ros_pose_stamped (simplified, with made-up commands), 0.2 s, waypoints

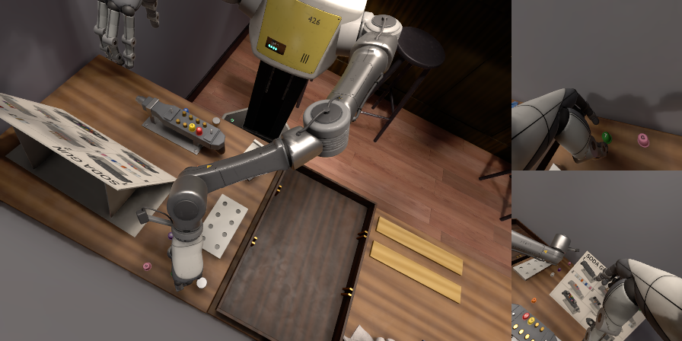R 514 -258 374, 0 0 -100, 100 0 0, 104, tips 9 -10 133, 25 112 135, 7 113 135, -11 113 131. L 857 -36 50, 12 -17 -98, -79 -61 0, 22, tips 14 -24 134, 16 -77 135, 7 -47 80, -11 -44 71. Base. Camera 882 40 766, -46 1 -89, -34 92 19
right_pose: {position: {x: 0.5139, y: -0.2579, z: 0.3742}, orientation: {x: -0.707, y: -0.707, z: 0.001, w: 0.001}}
right_gripper: {position: 0.1037}
right_thumb: {thumb_x: 0.0088, thumb_y: -0.0100, thumb_z: 0.1331}
right_index: {index_x: 0.0249, index_y: 0.1123, index_z: 0.1349}
right_middle: {middle_x: 0.0065, middle_y: 0.1127, middle_z: 0.1353}
right_ring: {ring_x: -0.0114, ring_y: 0.1131, ring_z: 0.1313}
left_pose: {position: {x: 0.8569, y: -0.0360, z: 0.0498}, orientation: {x: 0.892, y: -0.440, z: 0.094, w: 0.048}}
left_gripper: {position: 0.0215}
left_thumb: {thumb_x: 0.0142, thumb_y: -0.0244, thumb_z: 0.1343}
left_index: {index_x: 0.0165, index_y: -0.0769, index_z: 0.1351}
left_middle: {middle_x: 0.0071, middle_y: -0.0472, middle_z: 0.0796}
left_ring: {ring_x: -0.0108, ring_y: -0.0437, ring_z: 0.0712}
base: {forward: 0.0000, left: 0.0000, turn_left: 0.000}

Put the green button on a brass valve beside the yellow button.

right_pose: {position: {x: 0.5140, y: -0.2580, z: 0.3742}, orientation: {x: -0.707, y: -0.707, z: 0.001, w: 0.002}}
left_pose: {position: {x: 0.8603, y: -0.0379, z: 0.0315}, orientation: {x: 0.892, y: -0.440, z: 0.093, w: 0.048}}
left_gripper: {position: 0.0162}
left_thumb: {thumb_x: 0.0153, thumb_y: -0.0294, thumb_z: 0.1343}
left_index: {index_x: 0.0165, index_y: -0.0729, index_z: 0.1351}
left_middle: {middle_x: 0.0071, middle_y: -0.0467, middle_z: 0.0794}
left_ring: {ring_x: -0.0108, ring_y: -0.0439, ring_z: 0.0709}
base: {forward: 0.0002, left: 0.0000, turn_left: 0.000}
